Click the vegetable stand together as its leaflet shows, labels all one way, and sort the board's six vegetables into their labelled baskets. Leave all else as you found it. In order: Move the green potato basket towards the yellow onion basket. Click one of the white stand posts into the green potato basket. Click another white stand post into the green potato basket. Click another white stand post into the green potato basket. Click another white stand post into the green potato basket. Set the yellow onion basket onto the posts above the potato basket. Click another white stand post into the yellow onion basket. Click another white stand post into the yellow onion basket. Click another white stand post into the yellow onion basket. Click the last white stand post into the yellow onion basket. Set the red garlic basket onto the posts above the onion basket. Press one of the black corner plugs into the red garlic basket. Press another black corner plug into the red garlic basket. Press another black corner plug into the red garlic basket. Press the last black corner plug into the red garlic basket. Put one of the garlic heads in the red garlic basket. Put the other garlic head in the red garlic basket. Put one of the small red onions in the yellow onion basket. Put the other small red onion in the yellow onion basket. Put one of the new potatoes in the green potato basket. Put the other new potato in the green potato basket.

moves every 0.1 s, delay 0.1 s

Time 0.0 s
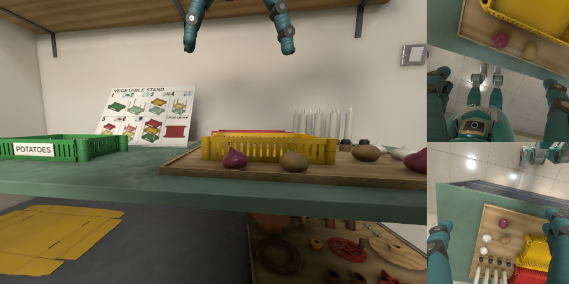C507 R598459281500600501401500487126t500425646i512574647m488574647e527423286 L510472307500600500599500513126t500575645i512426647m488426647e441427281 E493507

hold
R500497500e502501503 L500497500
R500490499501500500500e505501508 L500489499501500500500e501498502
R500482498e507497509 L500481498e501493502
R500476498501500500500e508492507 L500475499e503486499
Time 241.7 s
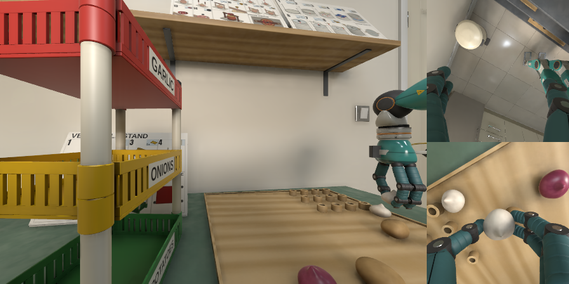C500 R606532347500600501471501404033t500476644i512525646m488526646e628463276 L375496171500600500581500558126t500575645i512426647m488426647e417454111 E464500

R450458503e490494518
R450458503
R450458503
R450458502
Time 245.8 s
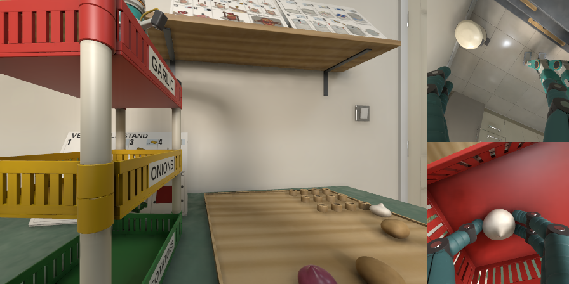C500 R458476322500600500470500404046t500468645i512531647m488532646e529430303 L375495171500600500581500558126t500575645i512426647m488426647e417454111 E464500

Rt500490500i500509500m500508500
hold
hold
hold
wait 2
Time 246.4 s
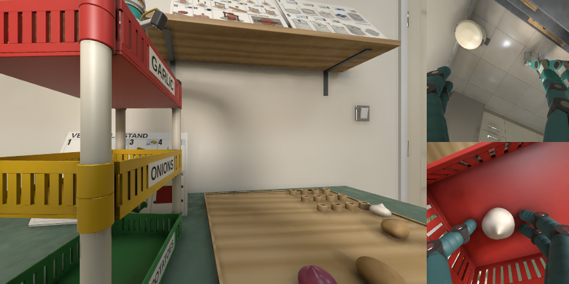C500 R458476322500600500470500404061t500460645i512538646m488538646e529430303 L375495171500600500581500558126t500575645i512426647m488426647e417454111 E464500

hold
R500491500
R500475500
R505464501
R514462503
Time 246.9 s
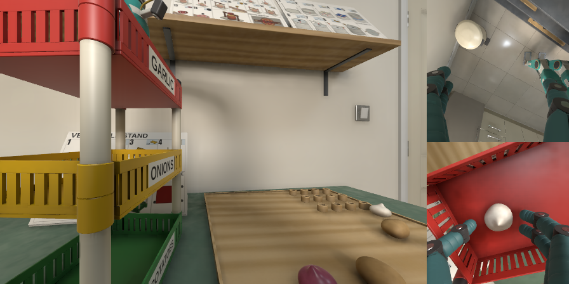C500 R459465322500600500471500404061t500460645i512538646m488538646e528428301 L375495171500600500581500558126t500575645i512426647m488426647e417454111 E464500

R529470508500501500500
R548484513500503500500
R561496516500504500500
R564500517500503500500
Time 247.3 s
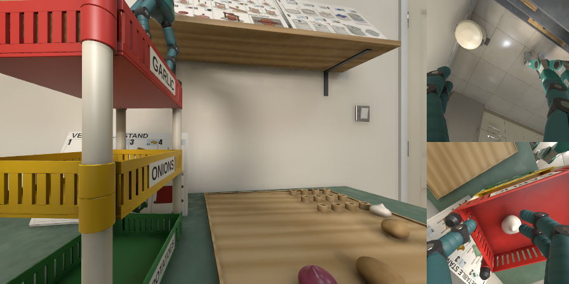C500 R477459327500600500467500406061t500460645i512538646m488538646e544424303 L375495171500600500581500558126t500575645i512426647m488426647e417454111 E464500

R563500517500503499500
R562501516499503499500e553504502
R562504516499503499500
R562509516500503500500
